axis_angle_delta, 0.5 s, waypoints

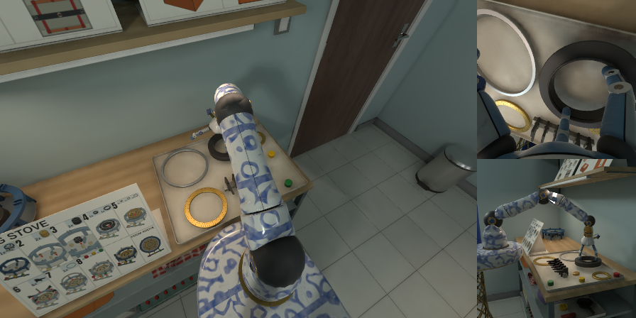R 654 -88 874, 7 26 -96, -31 -91 -27, 142, tips 0 -109 127, 57 57 146, -55 57 146. Base. Camera 8 116 1600, 55 -28 -79, -46 -89 0

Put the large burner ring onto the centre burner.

position: 0.1 4.1 2.2; rotation: -0.22 0.03 0.98 9.2; thumb: 0.0 0.0 0.0; index: 6.7 0.3 -5.9; middle: -6.9 0.3 -5.8
base: 0.0 0.0 0.0
